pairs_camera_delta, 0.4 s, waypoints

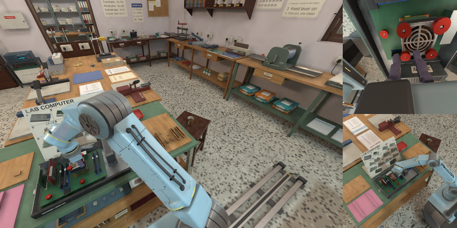R -418 232 629, 0 79 62, -61 -49 63, 27. Base. Camera 669, 0 -79 -62

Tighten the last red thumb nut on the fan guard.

position x=+5 y=-5 z=+7 rotation rx=+0.1 ry=-39.9 rz=-31.3 | base forward=+0 left=+0 turn_left=+0.0
